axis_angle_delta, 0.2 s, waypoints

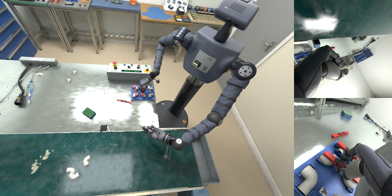R 305 -318 47, 14 7 -99, 89 -45 10, 9, tips 21 32 125, 23 58 125, 9 54 122, -10 43 56, -22 42 50. L 646 -5 268, 22 -91 35, -1 36 93, 0, tips 15 -36 125, 16 -58 126, 7 -44 74, -10 -40 66, -21 -40 59. Base. Camera 899 121 1011, -48 -30 -83, -67 73 13

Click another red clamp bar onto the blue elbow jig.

right position: 0.0 -0.1 -1.4; rotation: -0.13 0.97 -0.18 0.6; gripper: 0.0; thumb: 0.0 4.2 -2.2; index: -0.3 -2.1 -0.9; middle: -0.4 -1.2 -0.6; ring: 0.0 0.0 0.0; little: 0.0 0.0 0.0
left position: 0.2 -0.1 -0.2; rotation: 0.28 0.96 0.00 0.2; thumb: 0.0 0.0 0.0; middle: 0.0 0.0 0.0; ring: 0.0 0.0 0.0; little: 0.0 0.0 0.0
